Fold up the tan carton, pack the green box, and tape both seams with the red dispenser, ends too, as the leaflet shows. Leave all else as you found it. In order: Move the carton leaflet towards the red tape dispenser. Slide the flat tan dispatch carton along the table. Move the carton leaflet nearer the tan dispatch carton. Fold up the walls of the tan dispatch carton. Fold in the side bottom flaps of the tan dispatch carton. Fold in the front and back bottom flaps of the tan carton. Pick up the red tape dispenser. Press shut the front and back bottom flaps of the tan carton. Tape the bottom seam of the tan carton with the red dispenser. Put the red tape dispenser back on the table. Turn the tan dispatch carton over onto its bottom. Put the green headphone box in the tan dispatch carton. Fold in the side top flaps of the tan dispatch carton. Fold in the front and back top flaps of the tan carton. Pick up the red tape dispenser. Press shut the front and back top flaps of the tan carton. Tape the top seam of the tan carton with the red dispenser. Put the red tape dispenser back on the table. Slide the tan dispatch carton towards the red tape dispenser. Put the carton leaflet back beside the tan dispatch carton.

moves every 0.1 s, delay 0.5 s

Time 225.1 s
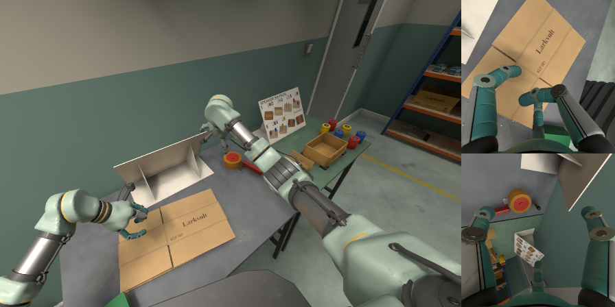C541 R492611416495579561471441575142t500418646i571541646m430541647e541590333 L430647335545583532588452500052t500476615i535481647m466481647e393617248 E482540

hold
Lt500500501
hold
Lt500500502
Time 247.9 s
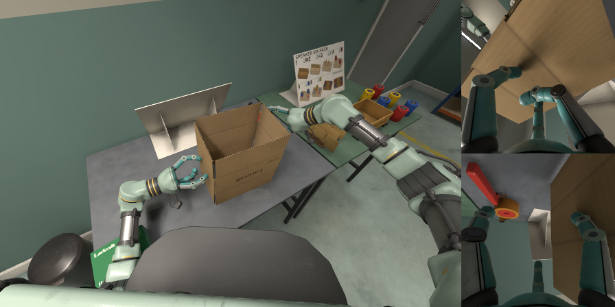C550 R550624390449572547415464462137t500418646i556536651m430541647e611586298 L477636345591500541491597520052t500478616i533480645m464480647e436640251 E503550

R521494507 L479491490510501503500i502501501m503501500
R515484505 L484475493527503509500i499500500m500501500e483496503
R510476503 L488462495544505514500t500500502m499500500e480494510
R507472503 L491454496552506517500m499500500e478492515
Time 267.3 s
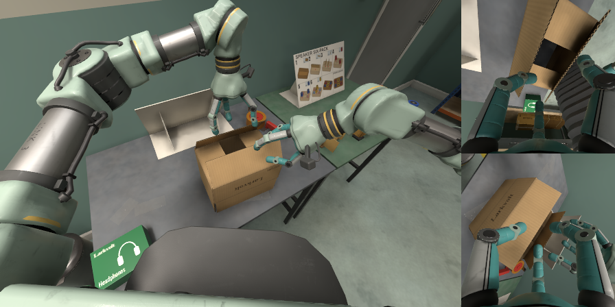C550 R527591332429568519455436563045t500470647i526515647m473515646e628566289 L502589359502600492598496478083t500576646i511496645m446472649e440542329 E503550

R498488499t500476500i521512500m479512500 L472496480504484472500m499497498
R497485499t500474500i523514500m476514500 L466495476505481466500
R497485498t500479500i520511500m480512500 L465494474505481465500e423571465
R499485498 L467494474505481465500
R501486499 L469495474504481465500
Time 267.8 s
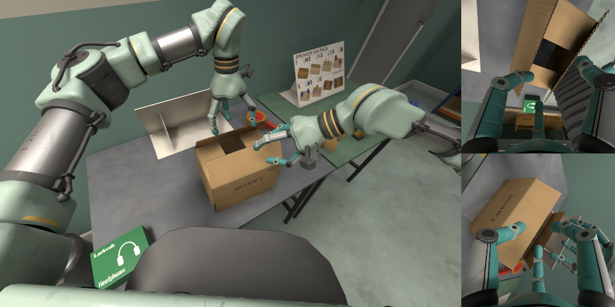C550 R527591332429568519456436563052t500465647i529517647m471517646e628566288 L501589359506600493598493480089t500569647i525487648m446471648e439542329 E503550

R501486499 L470496475504480465500
R500486499 L471497475504481465500
R499485499 L470497475505481465500
R499488499 L475497479504485472500e468544433
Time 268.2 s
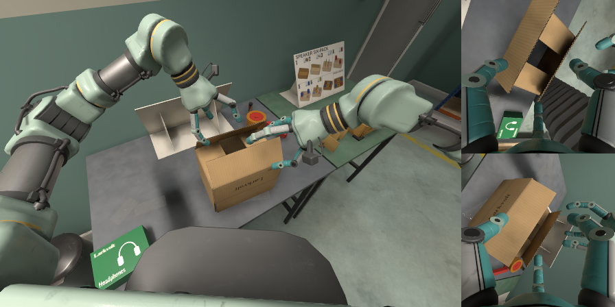C550 R527586332429568519455436563111t500436647i555531647m445532647e629563289 L492587351544590504590456500110t500564646i555469647m445469647e413561322 E503550

L485498487502490483500e481523458
L496498495501496493500e492506484
hold
hold
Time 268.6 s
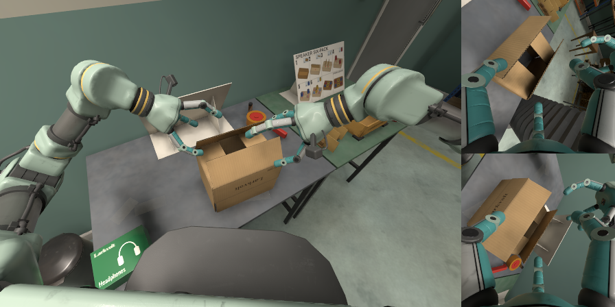C550 R527582332429568519455436563117t500433647i558533647m442534647e629561290 L483585343574564523562423514111t500564646i555469647m445468647e393585302 E503550

R501499499
L500499498
hold
R500498497 L500499497
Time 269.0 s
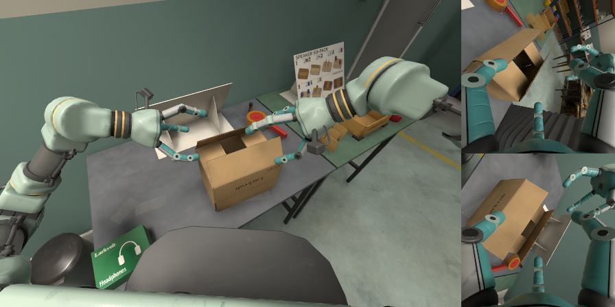C550 R527579333429568519455436563118t500433647i558533647m442534647e629559291 L478584340581547534543412518111t500564646i555469647m445468647e385596285 E503550

R501498498
hold
hold
hold
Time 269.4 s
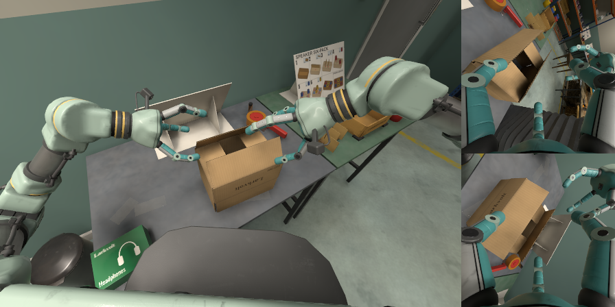C550 R527579332429568519455436563118t500433647i558533647m442534647e629559291 L478584340582547534544412518111t500564646i555469647m445468647e385596284 E503550

hold
B500498502
B502492507
B504484515
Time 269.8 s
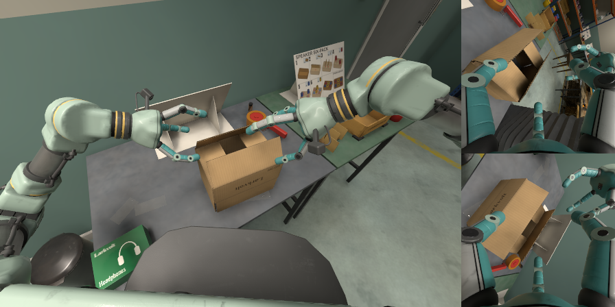C550 R527579332429568519455436563118t500433647i558533647m442534647e629559291 L478584340582547534544412518111t500564646i555469647m445468647e385597284 E503550

B507474523
B509465531
B511457538
B513451544
B516444550
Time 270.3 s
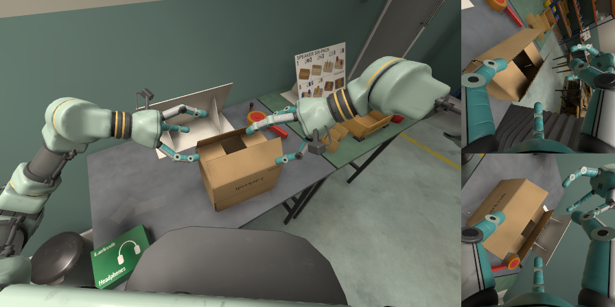C550 R527579332430568519455436563118t500433647i558533647m442534647e630559290 L478584340582547534543412518111t500564646i555469647m445468647e386597285 E503550

B518439555
B519435559
B519432561
B520430563
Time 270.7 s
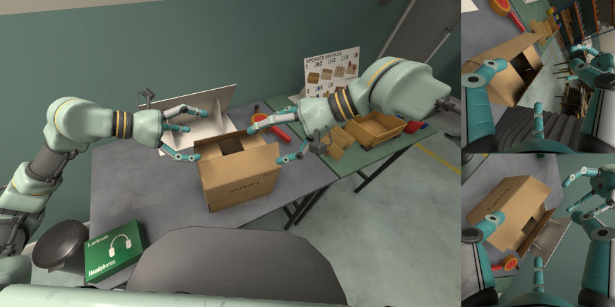C550 R528579332429568519455436563118t500433647i558533647m442534647e628559288 L479584340582547534544412518111t500564646i555469647m445468647e384597287 E503550

B521430564
B521430564
B520432562
B519435559
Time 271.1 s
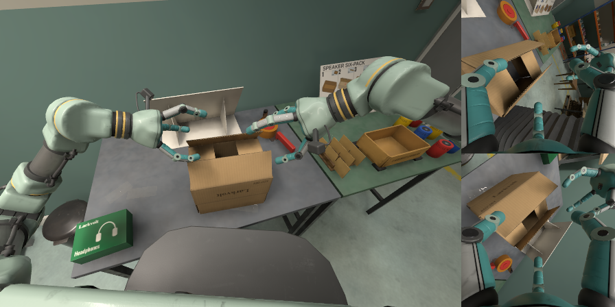C550 R527579333429568519455436563118t500433647i558533647m442534647e627559288 L478584340582547534543412518111t500564646i555469647m445468647e383597287 E503550

B518439555
B516444551
B513450545
B511457538
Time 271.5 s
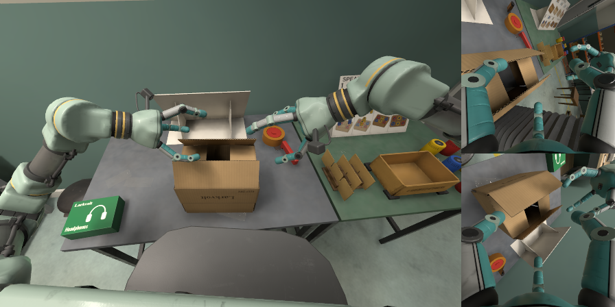C550 R527579333429568519455436563118t500433647i558533647m442534647e626559288 L478584340582547534544412518111t500564646i555469647m445468647e382597287 E503550

B509465531
B507474524
B505483516
B502491508
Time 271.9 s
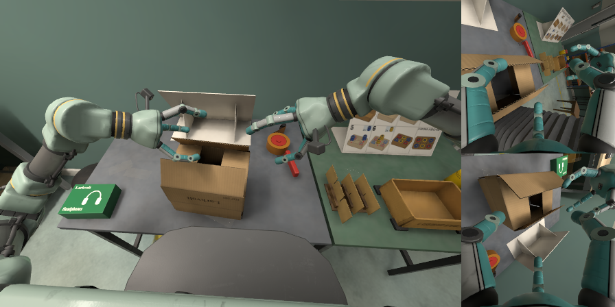C550 R527579332429568519456436563118t500433647i558533647m442534647e626559288 L478584340581547534544412518111t500564646i555469647m445468647e382597286 E503550

hold
hold
hold
hold
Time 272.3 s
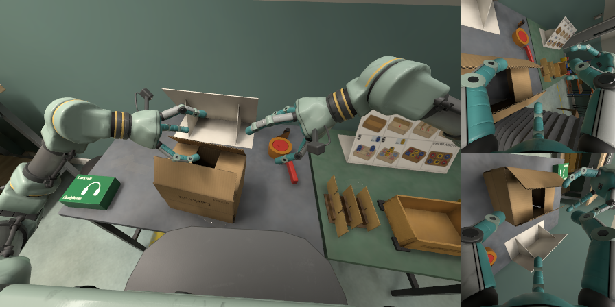C550 R526579332429568519455436563118t500433647i558533647m442534647e627559290 L477584339581547534544412518111t500564646i555469647m445468647e383597284 E503550

hold
hold
hold
hold
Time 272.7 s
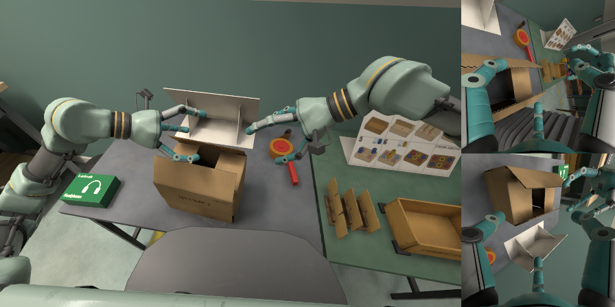C550 R527579332429568519455436563118t500433647i558533647m442534647e629559291 L478584339582547534543412518111t500564646i555469647m445468647e385596284 E503550

R506509506494511500500
R513519514488522500500
R519528521483531501500
R520530522482533501500
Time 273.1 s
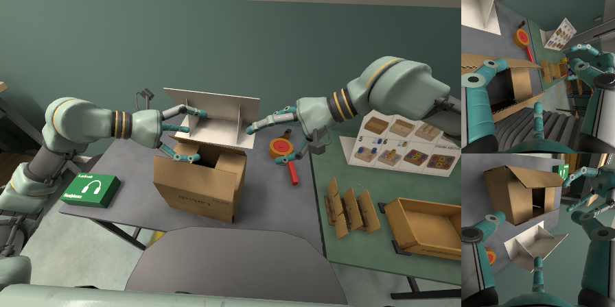C550 R527579332429568519455436563118t500433647i558533647m442534647e629559291 L478584340582547534544412518111t500564646i555469647m445468647e385597284 E503550

R520530522482533501500
R519529522482533501500
R519528522482533500500
R519529522482533500500
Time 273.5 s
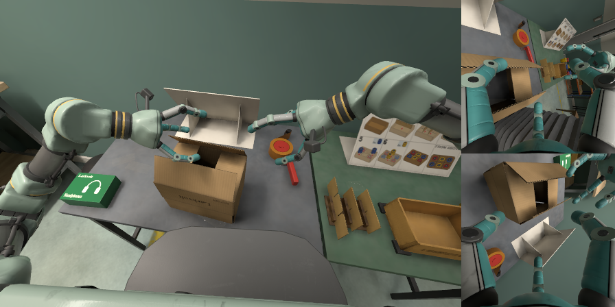C550 R530583335433570524466442574118t500433647i558533647m442534647e630559290 L478584340582547534544412518111t500564646i555469647m445468647e385597284 E503550

R519529522482533500500
R519529522482533501500
R519528522482533501500
R519529523482533501500
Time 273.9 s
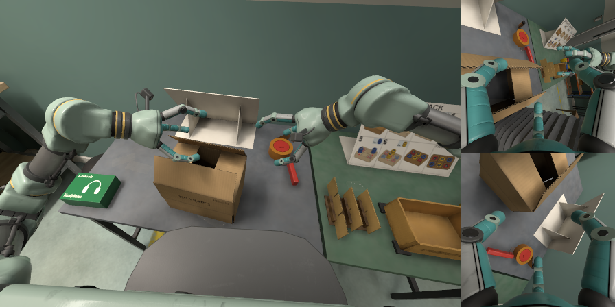C550 R537594344443575532500461592118t500433647i558533647m442534647e630560289 L478584340582547534544412518111t500564646i555469647m445468647e385597284 E503550

R520529523482533500500
R519529523482533500500
R519529523482533500500
R519529523482533500500
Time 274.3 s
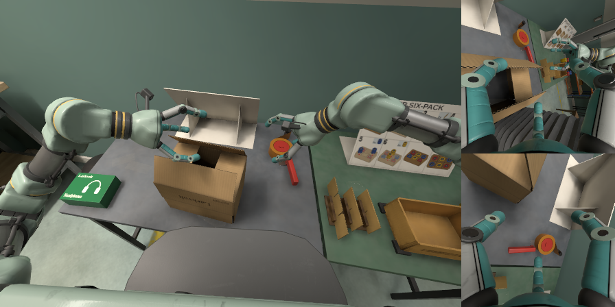C550 R544605352456583535537482591118t500433647i558533647m442534647e628561291 L478584340582547534544412518111t500564646i555469647m445468647e385597284 E503550

R519529523482533500500
R520528523482533501500
R520529523482533501500
R520529523482533501500
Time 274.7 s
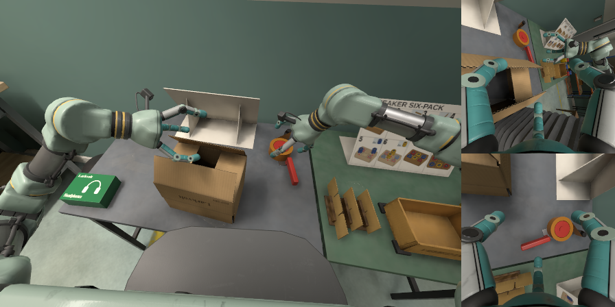C550 R551616360469590530570501571118t500433647i558533647m442534647e624562296 L478584340582547534544412518111t500564646i555469647m445468647e385597284 E503550

R519529523482533500500
R518527522483531500500
R513518515489522500500
hold
